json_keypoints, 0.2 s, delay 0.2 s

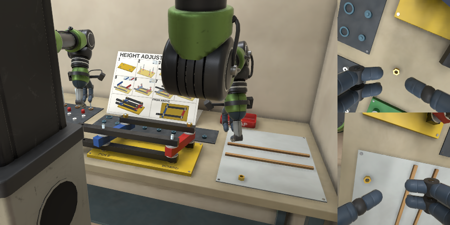R 453 -276 123, 26 2 -97, 91 32 25, 28, tips 0 -23 129, 12 22 130, -12 22 131. L 541 269 123, 17 3 -99, -95 -28 -17, 27, tips 0 23 129, 12 -22 130, -12 -22 131. Base. Camera -316 -300 496, 89 25 -38, 28 -96 2
{"right": {"points": [422.5, -277.9, 239.2, 431.4, -283.7, 117.3, 475.2, -268.4, 129.2], "thumb": [0.0, -23.0, 129.4], "index": [11.5, 22.2, 130.3], "middle": [-11.5, 21.7, 130.7]}, "left": {"points": [520.6, 264.6, 241.0, 518.2, 262.0, 118.7, 562.9, 275.0, 126.7], "thumb": [0.0, 22.7, 129.0], "index": [11.5, -21.5, 130.5], "middle": [-11.5, -21.7, 130.5]}, "base": [0.0, 0.0, 0.000]}

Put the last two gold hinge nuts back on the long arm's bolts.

{"right": {"points": [409.9, -323.6, 232.9, 415.4, -340.6, 111.8, 433.4, -296.1, 115.9], "thumb": [0.0, -22.2, 129.2], "index": [11.5, 22.5, 130.3], "middle": [-11.5, 22.6, 131.0]}, "left": {"points": [529.3, 304.7, 232.4, 526.4, 292.3, 110.8, 545.5, 335.3, 115.1], "thumb": [0.0, 23.3, 128.7], "index": [11.5, -21.6, 130.4], "middle": [-11.5, -21.3, 130.4]}, "base": [-0.2, 0.0, 0.000]}
